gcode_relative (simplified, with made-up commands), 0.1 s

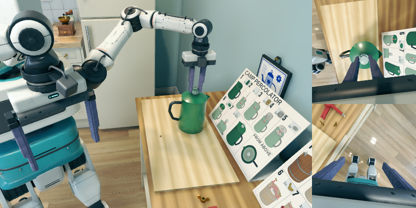R 372 29 352, 0 0 -100, 0 -100 0, 128. L 213 630 221, 0 0 -100, 47 88 0, 31. Camera 784 -46 725, -65 52 -56, 62 78 1

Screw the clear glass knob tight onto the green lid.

T2 G91 G1 X-0.1 Y0.0 Z-1.3 A0.0 B0.0 C0.0 S0.2
